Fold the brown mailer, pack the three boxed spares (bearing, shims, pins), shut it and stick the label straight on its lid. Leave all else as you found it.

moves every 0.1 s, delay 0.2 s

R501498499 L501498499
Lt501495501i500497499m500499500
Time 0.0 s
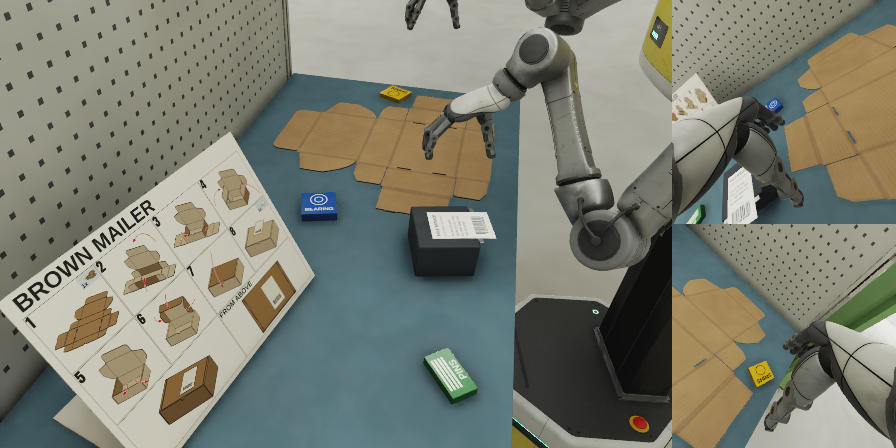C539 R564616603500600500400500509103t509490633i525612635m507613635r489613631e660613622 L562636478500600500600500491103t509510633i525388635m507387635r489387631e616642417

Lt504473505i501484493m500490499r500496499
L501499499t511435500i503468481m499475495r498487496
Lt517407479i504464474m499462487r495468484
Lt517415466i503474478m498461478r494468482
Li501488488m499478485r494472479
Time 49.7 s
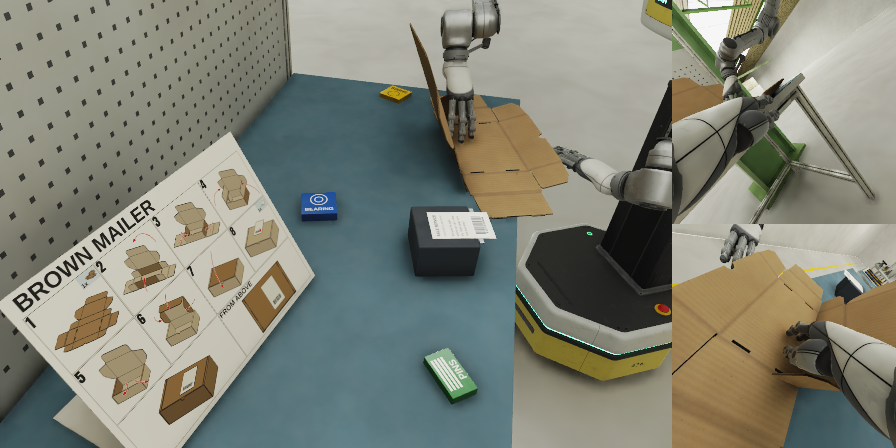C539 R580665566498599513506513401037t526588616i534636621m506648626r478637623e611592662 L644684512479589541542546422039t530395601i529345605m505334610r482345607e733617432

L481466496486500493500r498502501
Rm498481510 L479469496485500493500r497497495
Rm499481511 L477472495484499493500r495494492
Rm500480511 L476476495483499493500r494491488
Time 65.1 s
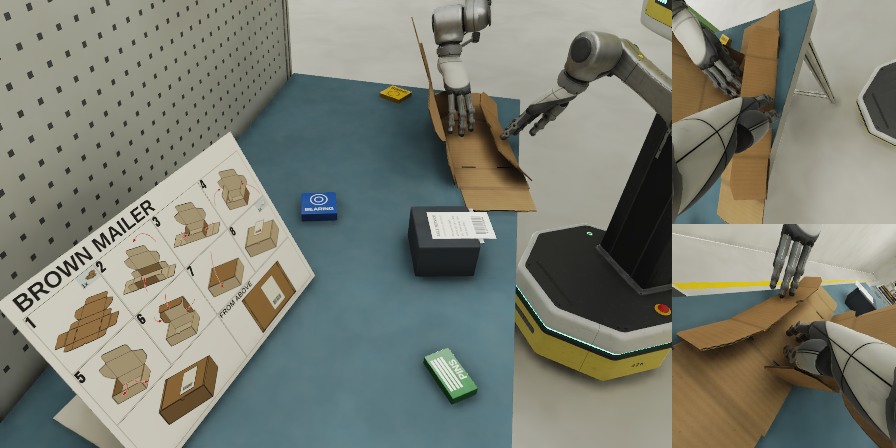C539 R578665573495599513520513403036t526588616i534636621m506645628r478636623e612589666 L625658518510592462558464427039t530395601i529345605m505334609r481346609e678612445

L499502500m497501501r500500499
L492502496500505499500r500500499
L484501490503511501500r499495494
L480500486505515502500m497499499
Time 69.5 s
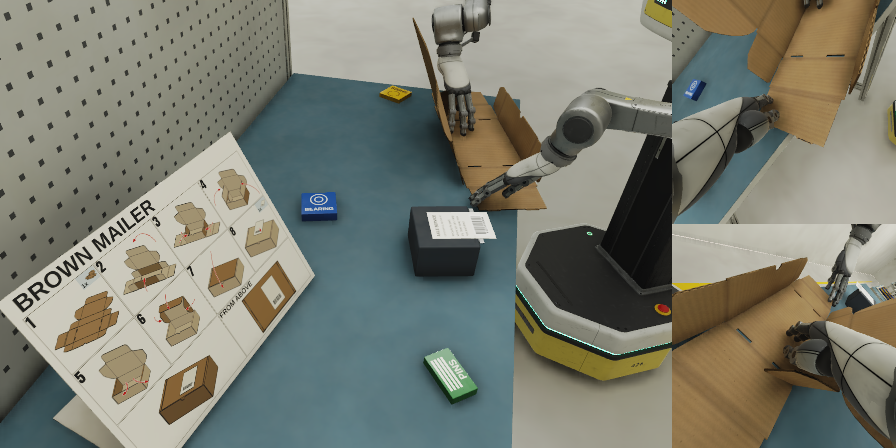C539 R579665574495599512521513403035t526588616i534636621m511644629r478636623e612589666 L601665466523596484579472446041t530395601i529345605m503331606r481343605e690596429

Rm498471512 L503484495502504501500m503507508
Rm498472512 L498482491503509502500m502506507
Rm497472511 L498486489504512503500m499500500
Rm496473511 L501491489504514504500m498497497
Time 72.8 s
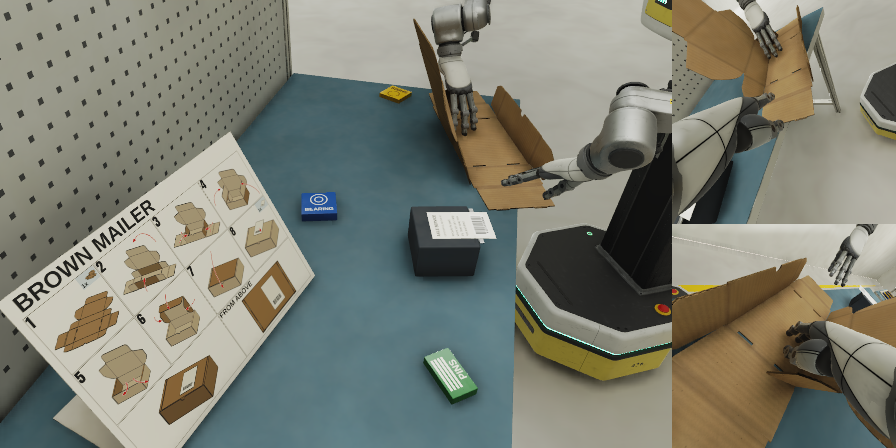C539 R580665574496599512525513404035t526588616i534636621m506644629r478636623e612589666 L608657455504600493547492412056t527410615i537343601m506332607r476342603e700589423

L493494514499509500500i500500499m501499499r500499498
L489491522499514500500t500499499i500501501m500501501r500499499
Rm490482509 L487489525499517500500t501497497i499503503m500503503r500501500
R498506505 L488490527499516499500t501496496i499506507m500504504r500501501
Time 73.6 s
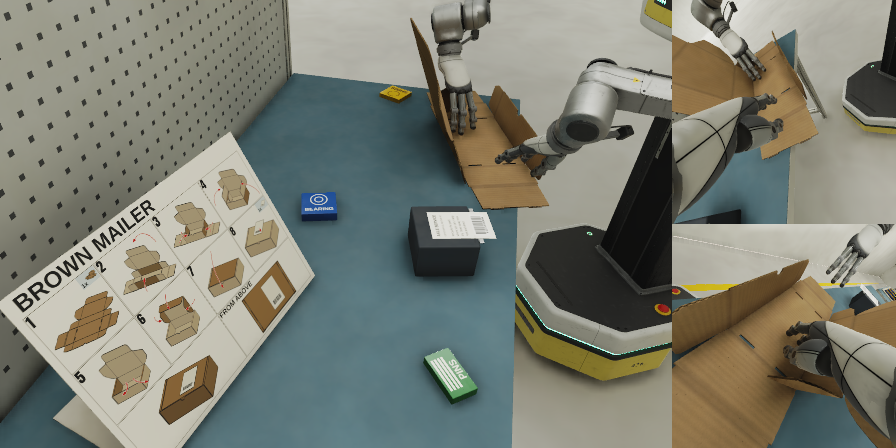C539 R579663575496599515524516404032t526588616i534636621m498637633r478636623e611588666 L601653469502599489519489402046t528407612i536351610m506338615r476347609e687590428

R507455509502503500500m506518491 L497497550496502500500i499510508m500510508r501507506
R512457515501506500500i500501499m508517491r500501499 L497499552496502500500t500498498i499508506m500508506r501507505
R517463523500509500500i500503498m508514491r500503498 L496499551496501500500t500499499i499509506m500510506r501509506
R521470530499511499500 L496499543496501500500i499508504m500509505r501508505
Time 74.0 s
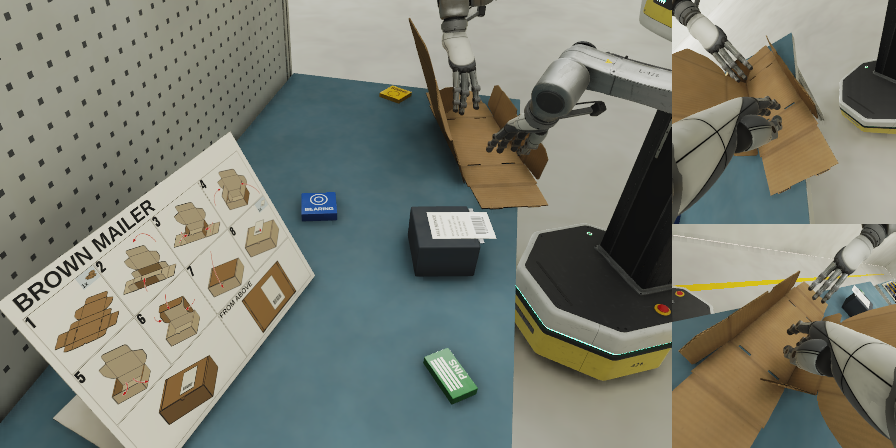C539 R580648578496598519520520404035t526588616i534638619m500641631r478640621e610578669 L599652488503599484513483402031t528404607i534362619m506351626r477357618e678591433

R522479537498510499500i501505497m503507495r499505496 L499499525t498506507i500499499m500501500r500502502
R520489541498508499500i501502498m501503498r499501498 L500500514t498507508m500497498
R516498545498505499500i501504497m500504496r499504497 L497504520t498507507r500499499
R513504548497503499500i500503497m500504497r500504497 L493509531t499504504
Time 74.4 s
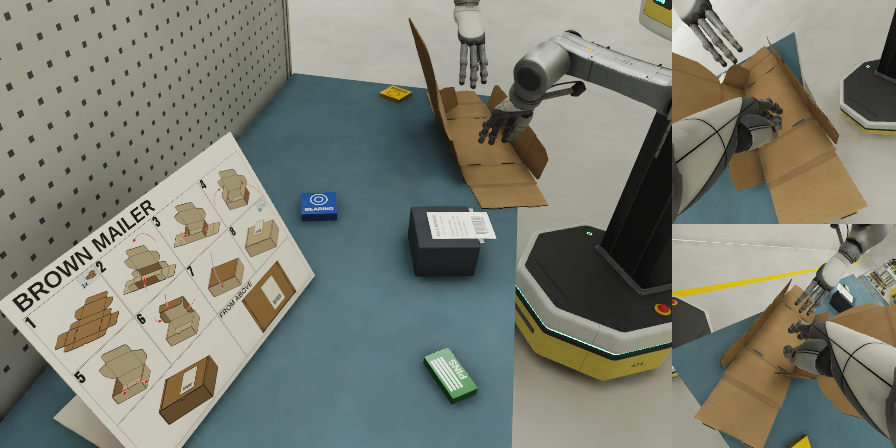C539 R588637591498598518507518402043t526588616i535643617m506652623r477643618e618570683 L597652502503598479512479403027t528406610i534367623m506358630r478364623e669593440

R511507551496502499500i500504497m500505496r500504497 L492512533
R511508552497502499500i500502498r500502498e534485529 L494514526
R511508551497501500500i501503497m500503497r499503497e532482524 L498516516
R514509545497501500500i501503497m500503497r499504496e531485521 L500519507
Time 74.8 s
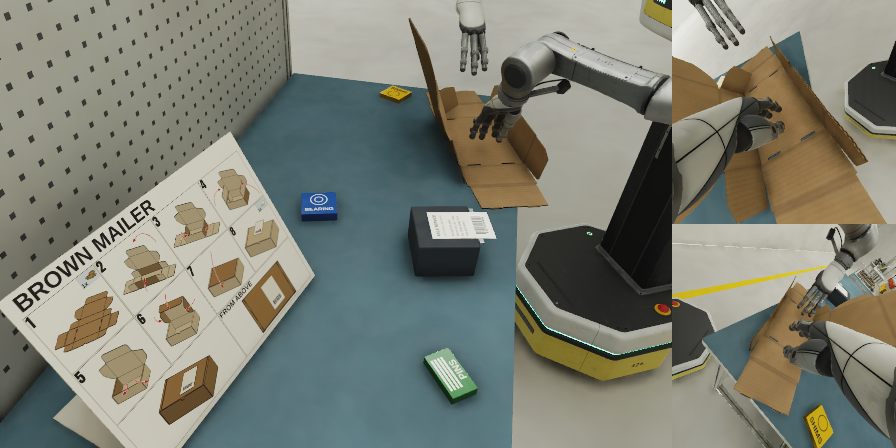C539 R593639610499599513503513401047t526588616i535647613m506658619r477648614e632564699 L594657513503598479512479403035t526412616i534365621m506355628r478364622e664597446

R521514532 L502522501
R527518521500502499500i500502497m500503497r500503497 L501519499
R529519517500502499500m500502498 L502513498
R529520517500502500500i500502498m500502497r500502498 L502511499m499502502
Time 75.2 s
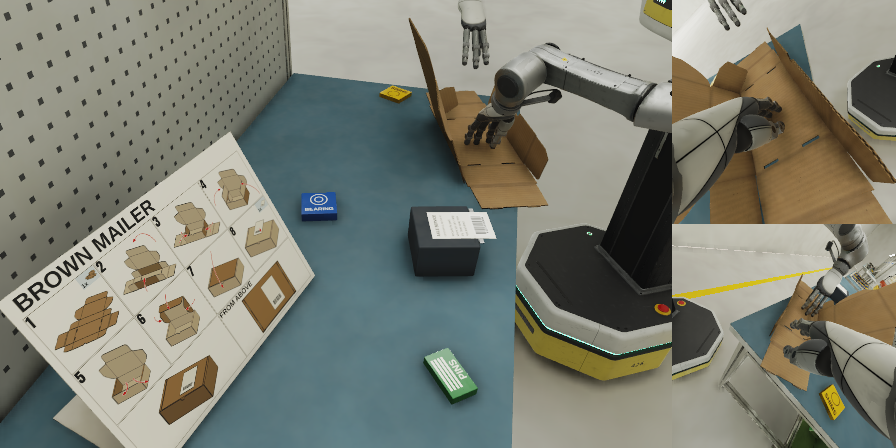C539 R599644627499600509501509400051t526588616i536650610m506661616r476652610e646557709 L593663516502598481512481403036t526412616i534365621m507354627r478363622e662602450

R528520517499502500500
R530522512m500501499 Lm499504503
R532526497499499500500 Lm498505504
R533528481499498500500 Lm498505504
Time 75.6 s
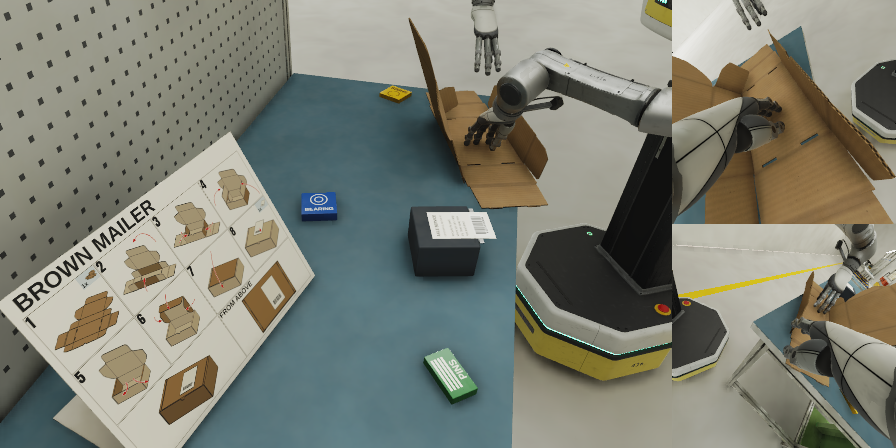C539 R611653634500600509498509400053t526588616i536652608m506663613r476654608e654555713 L593665516501599485512485402037t526412616i534365621m507352626r478363622e664603450

R531527474499497500500 Lm498505504
R524523472499498500500 Lm498506504
R513516471
R500509471
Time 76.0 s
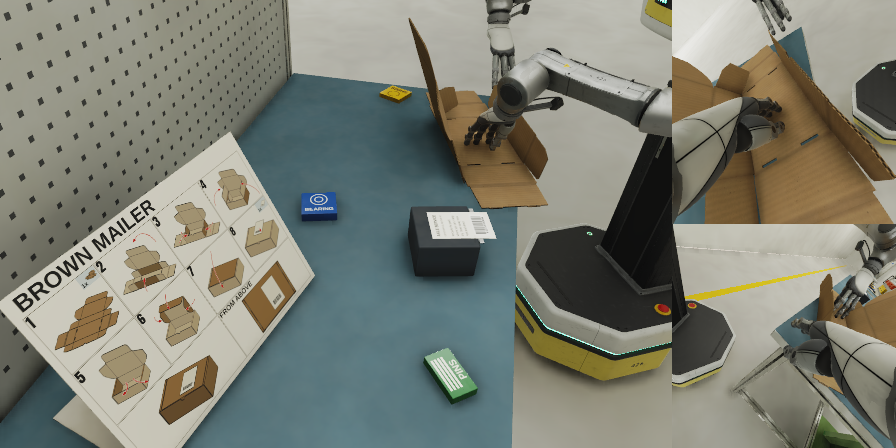C539 R624664627500600508501508400053t526588616i536652608m506663613r476654608e655563714 L593665516501599485512485402037t526412616i534365621m507353627r478363622e664603450

R487504476 Lm497507504
R477502482
R469500487499499500500 Lm497507505
R465498488
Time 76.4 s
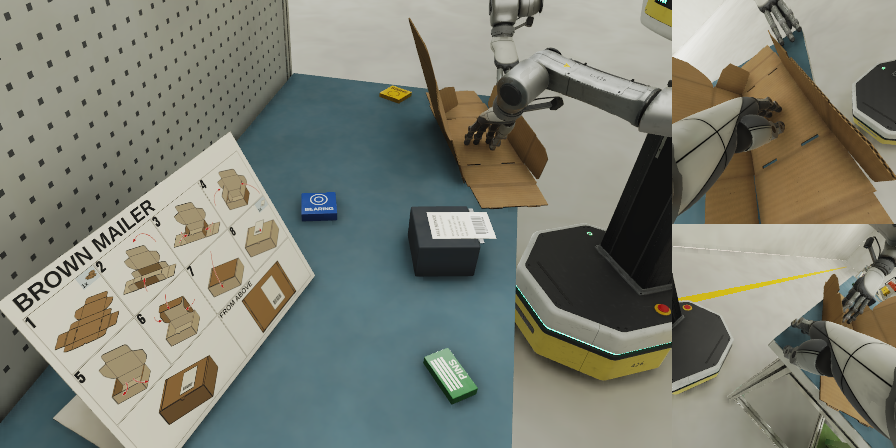C539 R623668616500600507501507400053t526588616i536652608m506663613r476654608e650576711 L593665517501599485512485402036t526412616i534365621m507353627r478363622e664603450

R463497483500498500500 Lm497508505
R463496478500497500500e469508476 Lm497508505
R463495474500496500500r497500499 Lm497508505
R467495471500496501500
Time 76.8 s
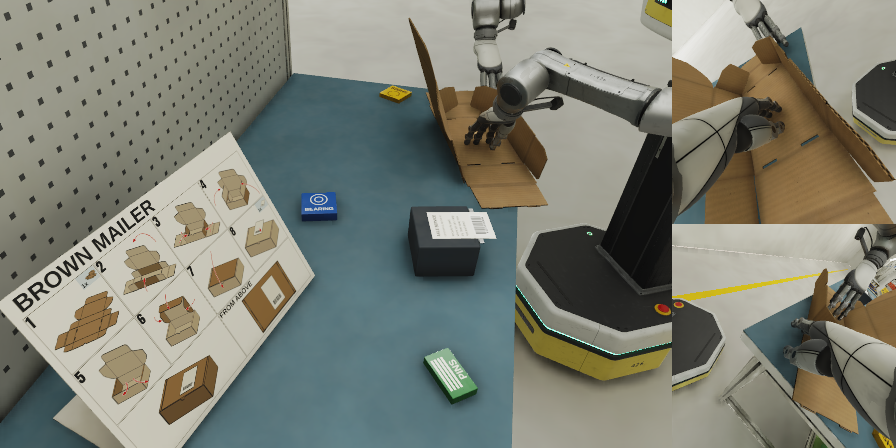C539 R609668610500600507504507400053t526588616i536652608m506663613r478654609e641580704 L593665517501599485512485402036t526412616i534365621m506354627r478363622e664603450

R474498466500496501500m498503497 Lm497508505
R485501464500495500500i500501499
R499502461500494500500i500507493r501500500 Lm497508505
R508502467500494501500i501505495
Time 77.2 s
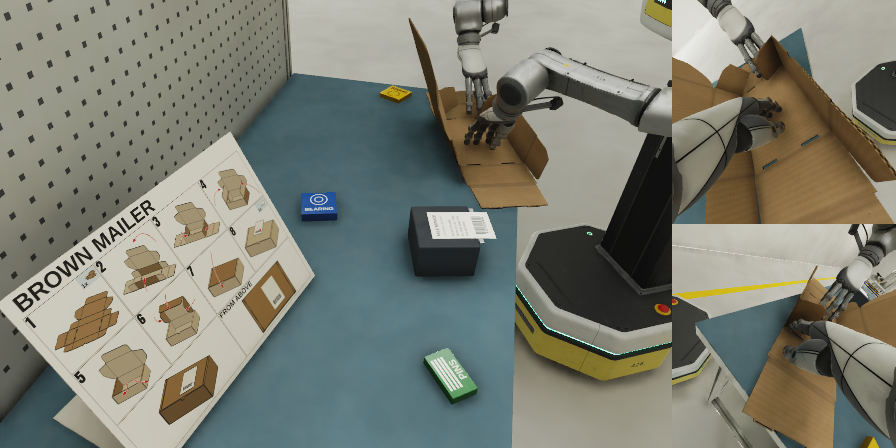C539 R596668598500600506510506401051t526588616i535648612m506663613r475654608e629583694 L593665517501599485512485402036t526412616i534365621m506354628r478363622e664603450

R508501482500496501500i501503496 Lm496509506
hold
Ri504502497
Lm497510506
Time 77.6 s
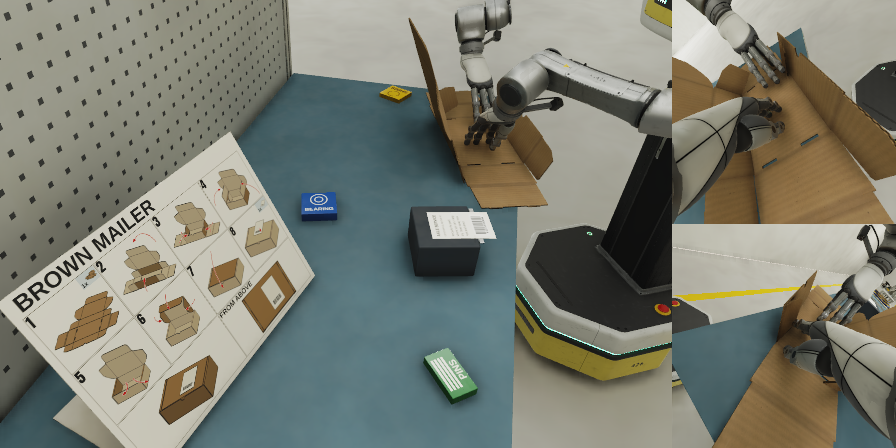C539 R598669587499600507517507402054t526588616i534653607m506664613r476654608e623588685 L593665517501599485512485402036t526412616i534365621m506353627r478363622e664603450

Ri505503495 Lm497510506
R498494503500500500500i504501497 Lm497511506
R492482510500503500500i504500498
R489469516500504500500i503501497
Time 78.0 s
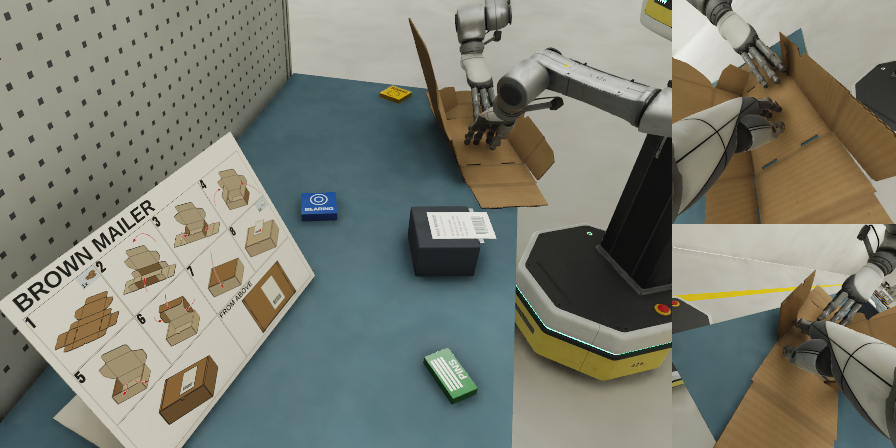C539 R598669587499600507516507402055t526588616i535655605m506664613r476654608e623588685 L593665517501599485512485402036t526412616i534365621m506354628r478363622e664603450

R492460518500504500500i502502496
R498459520500503500500i500501497 Lm497511506
R502466526501503500500i498501499
R504476534501503500500
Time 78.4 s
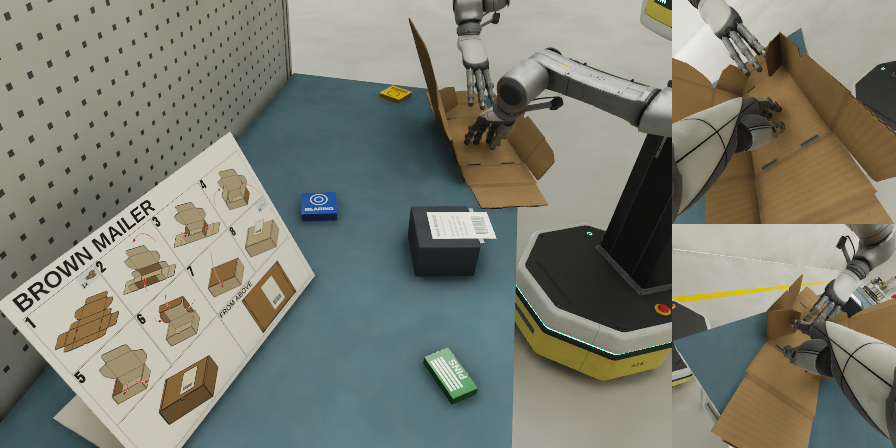C539 R594656593499600506511506401053t526588616i539653607m506664613r476654608e625581690 L593665517501599485512485402036t526412616i534365621m506354628r478363622e664603450

R505486542500504499500e525475526
R506494548500505499500e528476525
R505497551500505499500i500502498e530477524 Lm497512507
R506496539501506499500
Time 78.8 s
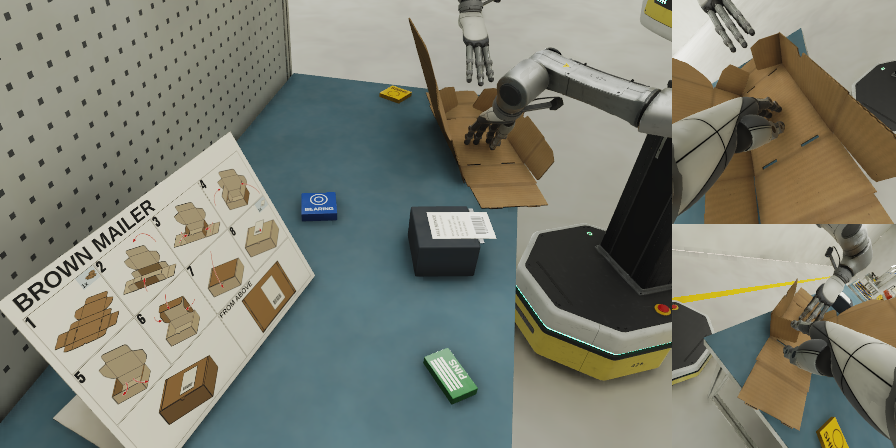C539 R596647608499600506506506400053t526588616i536651609m506664613r476654608e633569700 L593665517501599485512486402036t526412616i534365621m506354627r478363622e664604450

R506492509504511498500i500501498
R506488481506516497500i500499500
R506486467507518497500i500499500
R506486467507518497500 Lm498511507
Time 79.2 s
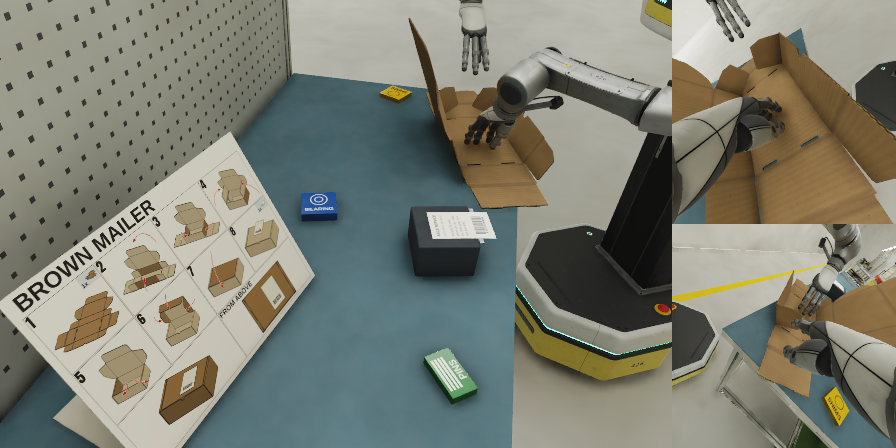C539 R598645619502600509494509401053t526588616i536652607m506664613r476654608e643561707 L593664517501599485512485402035t526412616i534365621m505355628r478363622e664603450

R507486468507517497500
R507486469506517497500
R507486469506517497500 Lm497512507
R506486469506518497500
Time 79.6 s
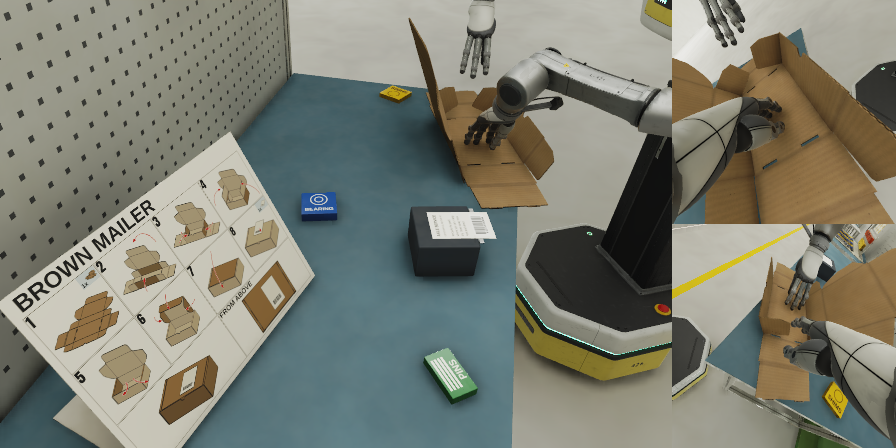C539 R602640606510598518470520407053t526588616i536652607m506664613r476654608e636565702 L593665517501599485512485402036t526412616i534365621m506354628r478363622e664603450

R506486468506518497500 Lm497512507
R506486468506517497500
R507486469507517497500
R506488474506514497500
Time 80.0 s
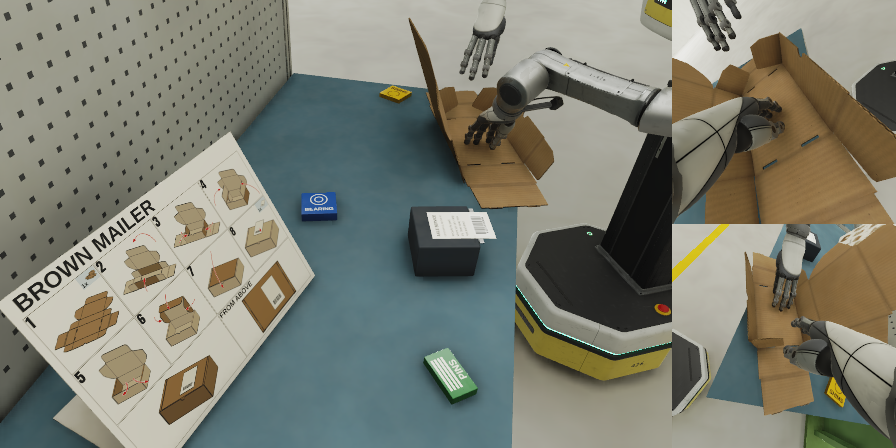C539 R604635594519595523448530420053t526588616i536652607m506664613r476654608e625570692 L593665517501599485512485402036t526412616i534365621m506355628r478363622e664603450

R504493485503508499500
R501497496 Lm497513507
R500499501500500500500
hold
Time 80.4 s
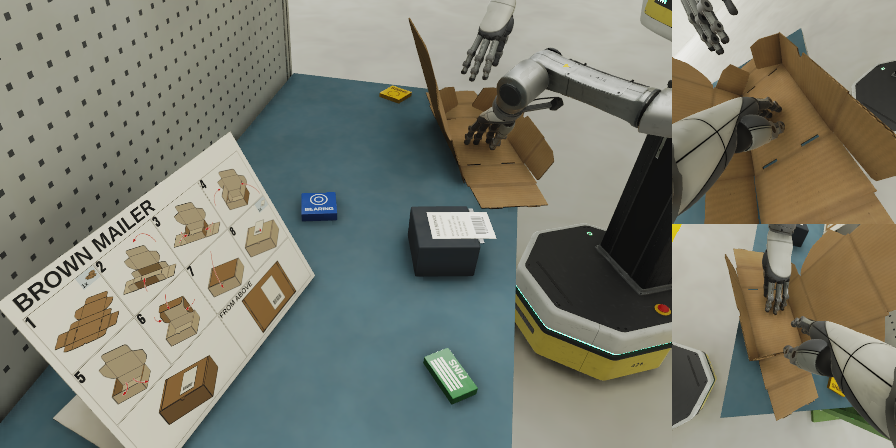C539 R607631585526593525437536431053t526588616i536652607m506664613r476654608e616572680 L593665517501599486512486402036t526412616i534365621m506354628r478363622e664603450

hold
R500499500 Lm498513506
hold
R500499500
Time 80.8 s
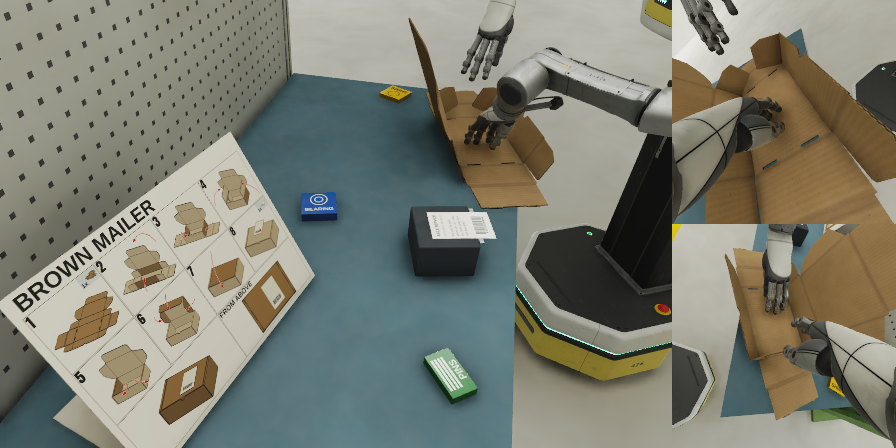C539 R607631586526593525437536431053t526588616i536652607m506664613r476654608e616572680 L593665517501599486512486402035t526412616i534365621m506355628r478363622e664603450

hold
hold
R502494487503507499500 Lm498513508
R504490477505513498500e480497469
R504491480504511498500e484498474
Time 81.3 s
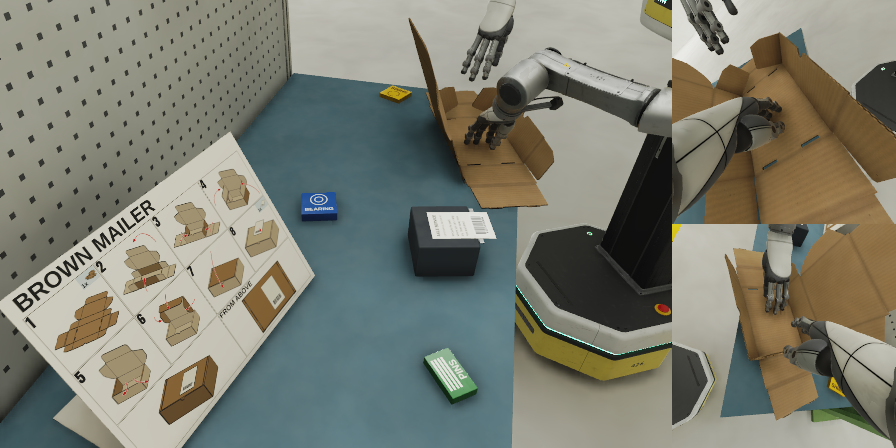C539 R607631586526593526437537432053t526588616i536652607m506664613r476654608e616572680 L593665517501599485512485402035t526412616i534365621m506355627r478363622e664603450

hold
hold
hold
Lm497515508
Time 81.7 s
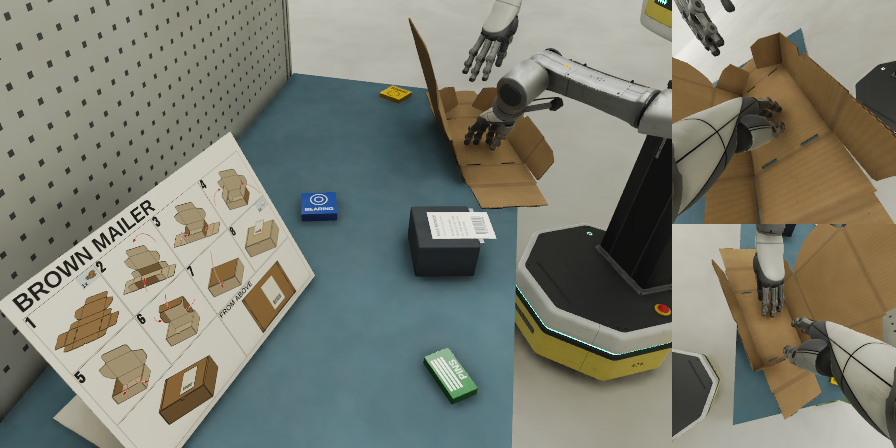C539 R608628579531591526430541442053t526588616i536652607m506664613r476654608e610571671 L593665517501599486512486402036t526412616i534365621m506354627r478363622e664604450

hold
R500499499t499498502i499499502m500499501 Lm498514508
Rt495479513i496491510m500493506r501498503
Rt489445521i493481517m500479515r504489510
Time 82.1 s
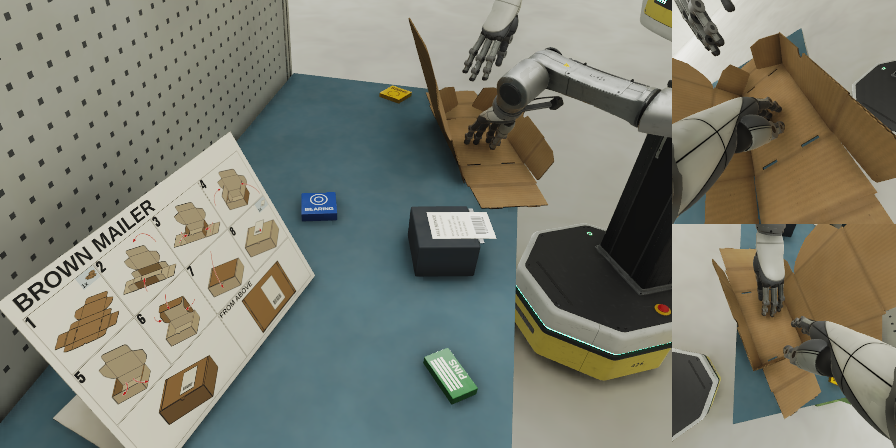C539 R608628580531591526430541442053t526588616i536652607m506664613r476654608e610571671 L593665517501599485512486402035t526412616i534365621m506355628r478363622e664604450

Rt486424518i491471522m501466519r508477517
Rt487424505i492472517m501462514r510474516
Rm500470508r508479511
Rt496474495i498489504r504483507
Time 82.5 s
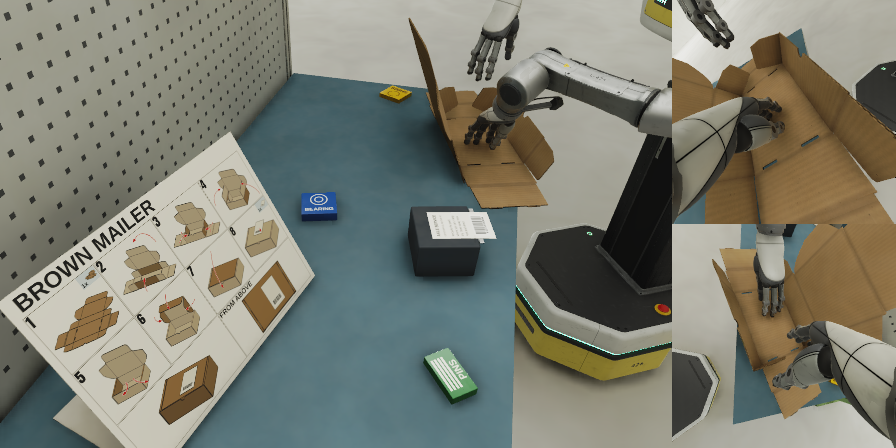C539 R608628579531591526430541442089t514527638i528629627m506636631r482637621e610571671 L593665517501599486512486402036t526412616i534365621m506355628r478363622e664604450

Ri500497501r502487504
Rm500498500
R502501490t500502501i501500500m500496500r500494501 L500501499493500498500
R507504472t500506502m500498500 L497490500
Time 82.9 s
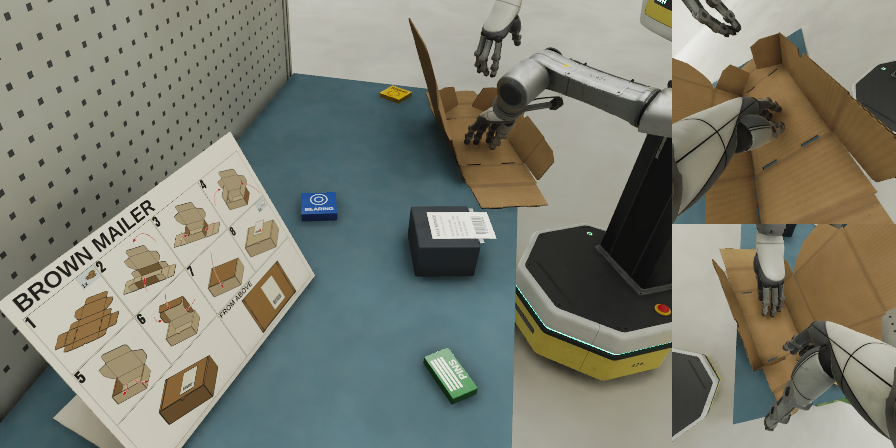C539 R608628579531591526430541442103t509490633i525609636m506613636r489615631e610571671 L593665517501599486512486402036t526412616i534365621m506355628r478363622e664604450

R511507458500501500500t500502501i500502500 L495480497i500499499m498512507r500499499
R512509454t500502500i500500499m500497500r500496500 L495475491496500499500m499506503
R511516462501501500500t500503500m500496500r500495500 L499476480i500496497m501488493r499496497
R508527476501500499500t500502500i500497500m500496500 L503484466500500500500m502484491
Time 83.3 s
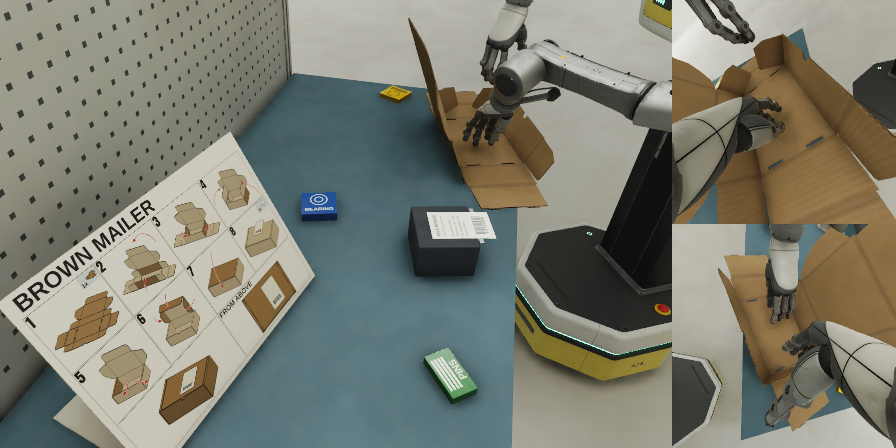C539 R611631568532591526429541442100t509493634i525609636m506611636r488611631e606574661 L591660516502598481511481402029t526412616i534364621m504367635r478363622e662601450

R504538488502500497500i500497500m500496500 L506491455501499500500i500498499m502487492r499498499e517489479
R500544495502500497500r500499500 L506495449502499500500i501496498m501491494r500496498
R498543498502500497500i500497500m500497500r500498500 L506496446503499500500i501498499r500497499
R498538499503500496500t500501499 L506497445503499500500i501495497m500494495r500495496
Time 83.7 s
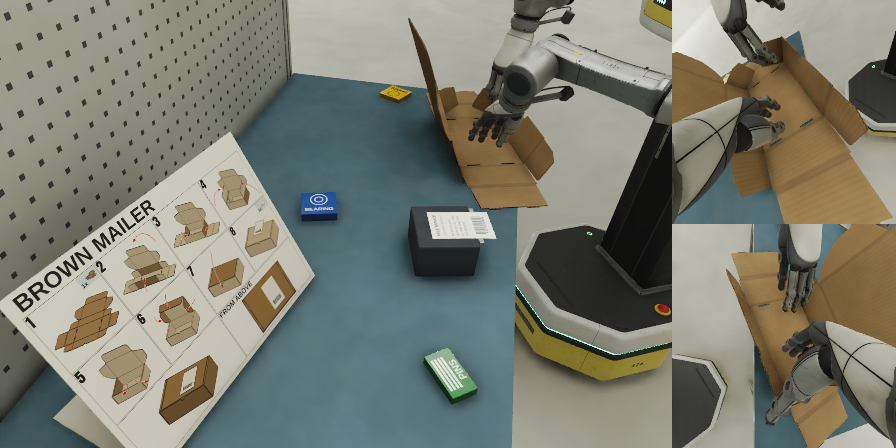C539 R613643558535589529431545444093t510496635i525605636m506605636r488606631e604583649 L593654501502598482512482402039t526412616i534361618m506352626r477359619e666595444

R498531499503500495500t501503500i500497500m500498500r500497500 L507496444502499500500i500498498r500498498
R498525499503500496500t501504500 L507497445502498500500i500496496m500495495r499495496
R498518499503500496500t501504500i500496500m500496500r500496500 L507498446503496500500i500496496m500495496r499496496
R498511499504500496500t501504500 L507500447503494500500i501494495m500494495r499495495
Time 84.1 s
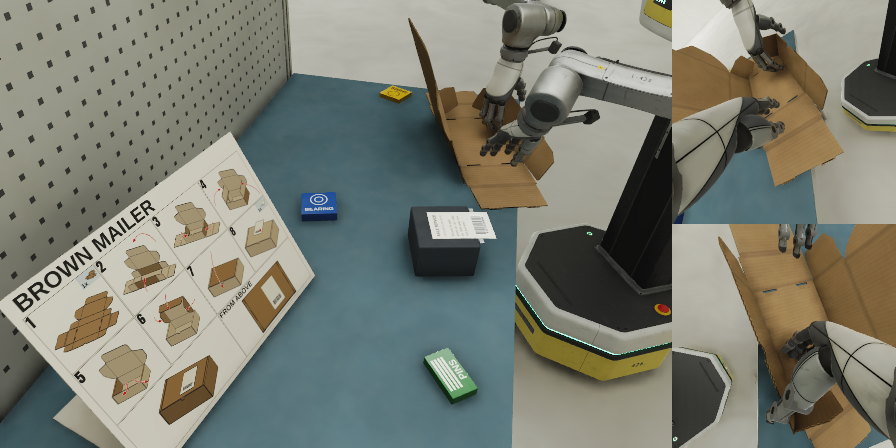C539 R612658557541585533434552446089t510497634i525602636m506603635r488603631e606591645 L595654479501599486513486402044t526412616i535356616m506345621r477355616e676592435

R500511501504500496500t501504500i500499500m500498500r500495500 L502502453502493500500i501497497m500497498r500498497
R501511502t500508501i500498500m501499500r500494500 L493504462502491500500i501497496m500496496r500496496e500498499
R502510504502500497500t500519501i500493500m501497500r500493500e500503495 L478505476502490500500r500497497e485502509
R502510504t501528499i500490500m501497500 L463506490501489501500
